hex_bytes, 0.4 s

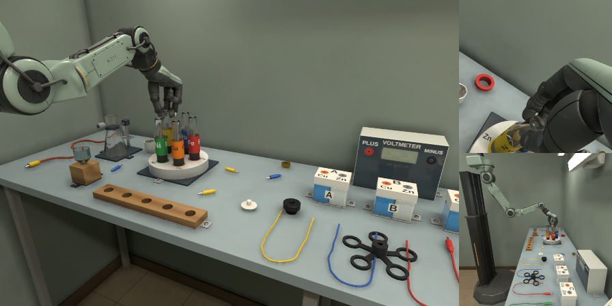R -213 242 982, 0 100 3, 48 -3 88, 14, tips 19 37 149, 32 69 150, 9 71 150, -13 52 68. Base. Camera 427, 0 37 93, 100 1 0

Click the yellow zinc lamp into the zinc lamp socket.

7FC80387D800800800FFF800800800800800800800800800800800800800800800
